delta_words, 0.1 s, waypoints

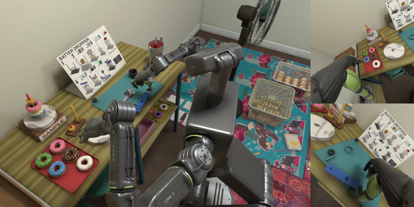R -86 905 931, 0 100 0, -95 0 32, 33, tips 15 14 109, 15 80 110, 6 43 74, -10 40 66, -22 39 59. L -194 676 452, 0 100 0, 95 0 -30, 96, tips 15 12 123, 21 -106 124, 4 -106 125, -13 -107 122, -28 -104 102. Base. Camera 1791, -1 74 67, 100 1 0

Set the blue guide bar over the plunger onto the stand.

R left 7 down 26 near 28 ccw 1 close 1t500499500i500500500m500500500r500500500l501500500 L right 0 tipaway 0 B500500500
